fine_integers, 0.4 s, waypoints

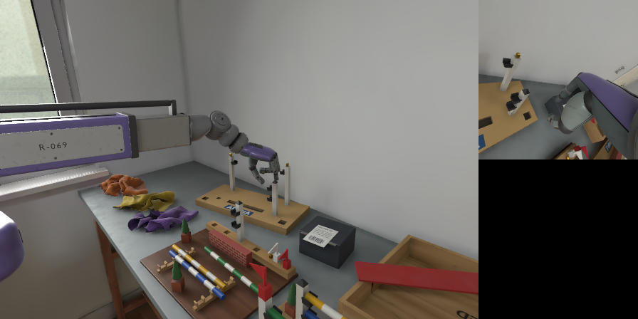R 725 -278 192, 14 -15 -98, 55 -81 20, 12, tips 15 26 122, 15 70 123, 6 36 87, -8 31 78, -18 32 70. Base. Camera 26 -688 512, 76 57 -30, 59 -81 -4
72514,-27768,19173,28233,8773,1357,1231,1470,2558,12206,1503,6953,12298,622,3626,8688,-837,3101,7804,-1815,3208,7026,0,0,0

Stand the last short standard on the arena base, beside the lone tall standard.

66450,-26543,19181,29403,2361,1494,1192,1487,2620,12144,1495,6945,12297,621,3634,8705,-848,3068,7680,-1787,3220,7077,-2,8,0
